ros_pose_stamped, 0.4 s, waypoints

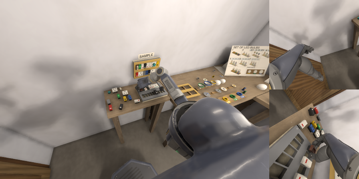R 525 -402 49, 44 -11 -89, 25 97 0, 16, tips 15 31 124, 24 62 125, 6 63 125, -10 43 56, -22 42 51. L 389 322 314, 0 0 -100, -100 0 0, 96, tips 15 12 123, 21 -106 124, 4 -106 125, -13 -107 122, -28 -104 102. Base. Head -35 45. Camera 100 -46 586, 59 -40 -70, -57 -82 0
right_pose: {position: {x: 0.5253, y: -0.4021, z: 0.0492}, orientation: {x: 0.124, y: 0.964, z: -0.028, w: 0.233}}
right_gripper: {position: 0.0165}
right_thumb: {thumb_x: 0.0146, thumb_y: 0.0308, thumb_z: 0.1242}
right_index: {index_x: 0.0239, index_y: 0.0616, index_z: 0.1254}
right_middle: {middle_x: 0.0061, middle_y: 0.0630, middle_z: 0.1253}
right_ring: {ring_x: -0.0101, ring_y: 0.0431, ring_z: 0.0557}
right_little: {little_x: -0.0219, little_y: 0.0417, little_z: 0.0509}
left_pose: {position: {x: 0.3894, y: 0.3216, z: 0.3144}, orientation: {x: 0.707, y: -0.707, z: -0.001, w: 0.002}}
left_gripper: {position: 0.0960}
left_thumb: {thumb_x: 0.0151, thumb_y: 0.0120, thumb_z: 0.1231}
left_index: {index_x: 0.0211, index_y: -0.1057, index_z: 0.1242}
left_middle: {middle_x: 0.0040, middle_y: -0.1062, middle_z: 0.1253}
left_ring: {ring_x: -0.0125, ring_y: -0.1069, ring_z: 0.1215}
left_little: {little_x: -0.0281, little_y: -0.1044, little_z: 0.1022}
base: {forward: 0.0000, left: 0.0000, turn_left: 0.000}
head: {pan: -0.604, tilt: 0.778}

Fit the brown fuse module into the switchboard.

right_pose: {position: {x: 0.5249, y: -0.4023, z: 0.0476}, orientation: {x: 0.124, y: 0.964, z: -0.029, w: 0.233}}
right_gripper: {position: 0.0198}
right_thumb: {thumb_x: 0.0146, thumb_y: 0.0285, thumb_z: 0.1243}
right_index: {index_x: 0.0240, index_y: 0.0637, index_z: 0.1253}
right_middle: {middle_x: 0.0062, middle_y: 0.0654, middle_z: 0.1256}
right_ring: {ring_x: -0.0102, ring_y: 0.0434, ring_z: 0.0555}
right_little: {little_x: -0.0215, little_y: 0.0417, little_z: 0.0509}
left_pose: {position: {x: 0.3896, y: 0.3213, z: 0.3144}, orientation: {x: 0.707, y: -0.707, z: -0.001, w: 0.001}}
base: {forward: -0.0001, left: 0.0000, turn_left: 0.000}
